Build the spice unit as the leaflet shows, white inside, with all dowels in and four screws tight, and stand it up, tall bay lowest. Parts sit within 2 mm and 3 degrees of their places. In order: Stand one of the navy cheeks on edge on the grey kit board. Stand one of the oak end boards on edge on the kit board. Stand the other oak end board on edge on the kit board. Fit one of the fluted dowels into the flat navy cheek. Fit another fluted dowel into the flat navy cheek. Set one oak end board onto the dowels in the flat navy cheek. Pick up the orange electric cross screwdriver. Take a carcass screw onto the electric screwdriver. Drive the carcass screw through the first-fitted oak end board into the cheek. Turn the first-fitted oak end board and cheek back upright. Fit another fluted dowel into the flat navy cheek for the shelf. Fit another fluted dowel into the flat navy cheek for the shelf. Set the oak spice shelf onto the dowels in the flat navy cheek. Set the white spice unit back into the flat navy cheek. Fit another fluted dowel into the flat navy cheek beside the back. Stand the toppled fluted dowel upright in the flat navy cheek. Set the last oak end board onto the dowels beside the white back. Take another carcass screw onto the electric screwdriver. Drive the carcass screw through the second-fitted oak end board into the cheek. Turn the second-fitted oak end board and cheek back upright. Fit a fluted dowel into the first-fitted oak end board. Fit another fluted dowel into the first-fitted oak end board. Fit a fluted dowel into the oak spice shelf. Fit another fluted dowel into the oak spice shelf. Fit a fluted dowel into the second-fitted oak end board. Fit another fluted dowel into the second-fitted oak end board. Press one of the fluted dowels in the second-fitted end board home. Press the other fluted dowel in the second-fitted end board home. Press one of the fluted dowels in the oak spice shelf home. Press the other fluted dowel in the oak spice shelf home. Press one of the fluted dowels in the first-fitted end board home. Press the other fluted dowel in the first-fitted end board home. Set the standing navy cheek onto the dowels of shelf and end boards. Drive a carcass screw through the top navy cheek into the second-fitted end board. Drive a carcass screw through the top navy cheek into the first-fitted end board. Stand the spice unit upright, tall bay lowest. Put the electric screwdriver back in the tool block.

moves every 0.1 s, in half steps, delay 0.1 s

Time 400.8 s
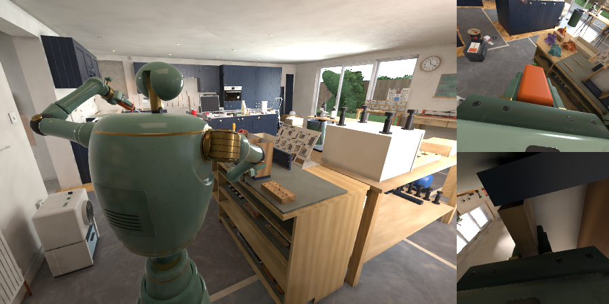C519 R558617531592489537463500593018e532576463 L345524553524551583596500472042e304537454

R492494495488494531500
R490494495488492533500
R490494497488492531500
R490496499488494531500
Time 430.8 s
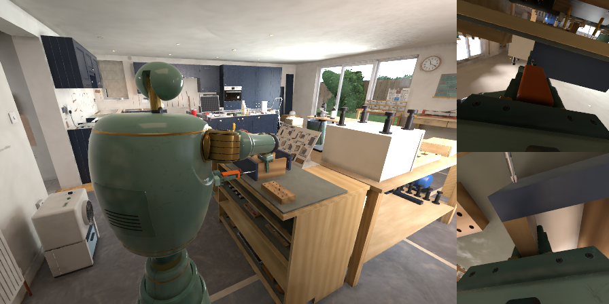C519 R563631532515599506462500592018e546561459 L508626512594499533467502594042e389599492

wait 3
L515498509
hold
hold
L512498507
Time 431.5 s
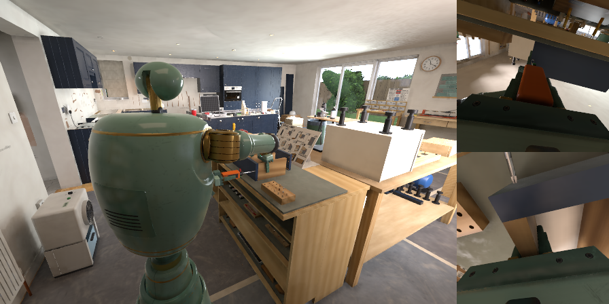C519 R563631532515599506462500592018e546561459 L508626512594499533467502594042e390599492

L506498504
L496498502
L484498497
L474500492
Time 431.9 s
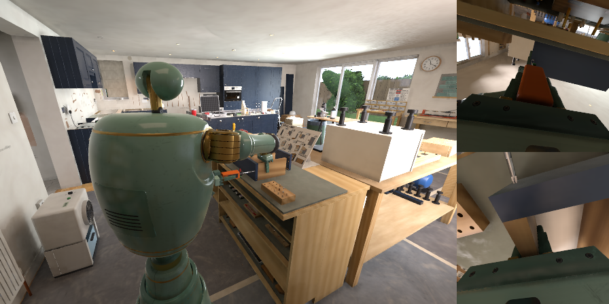C519 R562631532515599506462500593018e546561459 L507626512594500534466500594042e389599492

L465500489
L454496497498498498500
L447492516494492498500
L440480556488484493500
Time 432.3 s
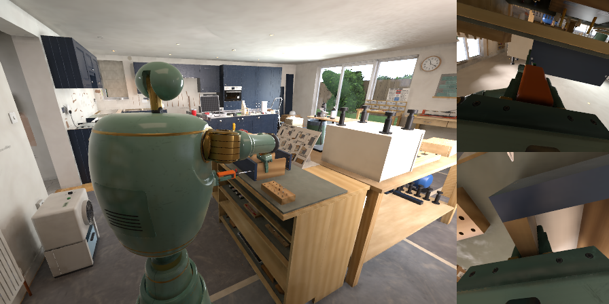C519 R561631532515599506463500593018e546560459 L501626511594500535465500594042e381599493

L431468593481476491500
L425456619477470488500e451472519
L420446633475466486500
L416440632475464484500
